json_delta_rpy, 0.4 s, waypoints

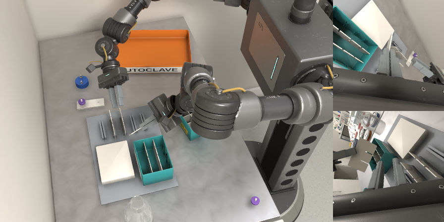R 628 -57 152, -1 88 -47, 72 -32 -62, 19. L 557 83 182, 70 -15 -70, 38 -75 53, 1. Camera 657 810 1174, -15 -61 -78, -97 23 0

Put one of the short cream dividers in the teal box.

{"right": {"position": {"x": -7.1, "y": -2.5, "z": -26.2}, "rotation": {"roll": -11.3, "pitch": -31.0, "yaw": 24.8}}, "left": {"position": {"x": -13.0, "y": 16.8, "z": -11.0}, "rotation": {"roll": 26.9, "pitch": 3.8, "yaw": -16.8}, "grip": 0.00}}
